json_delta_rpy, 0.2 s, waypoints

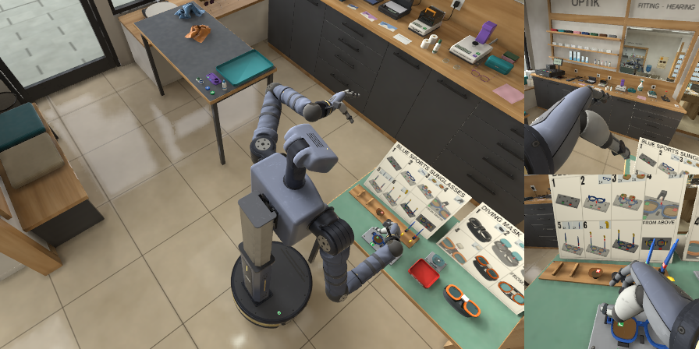R 478 -226 905, 5 63 -77, 100 -8 0, 24, tips 15 20 125, 15 74 126, 6 44 69, -10 40 62, -22 40 56. L 478 150 1403, 69 -44 -57, -70 -62 -36, 96, tips 15 12 123, 21 -106 124, 4 -106 125, -13 -107 122, -28 -104 102. Base. Camera -400 -448 2372, 32 46 -83, 83 -56 1

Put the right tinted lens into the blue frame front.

{"right": {"position": {"x": 34.7, "y": 32.0, "z": 0.9}, "rotation": {"roll": 0.2, "pitch": -0.5, "yaw": -0.5}, "grip": 0.31, "thumb": {"thumb_x": -0.2, "thumb_y": -3.7, "thumb_z": 0.0}, "index": {"index_x": 0.0, "index_y": 3.5, "index_z": -0.8}, "middle": {"middle_x": 0.0, "middle_y": 0.0, "middle_z": 5.0}, "ring": {"ring_x": 0.0, "ring_y": 0.0, "ring_z": 1.3}, "little": {"little_x": 0.0, "little_y": 0.0, "little_z": 2.0}}, "left": {"position": {"x": 0.2, "y": -0.2, "z": -0.5}}, "base": {"forward": 0.1, "left": 0.0, "turn_left": 0.0}}
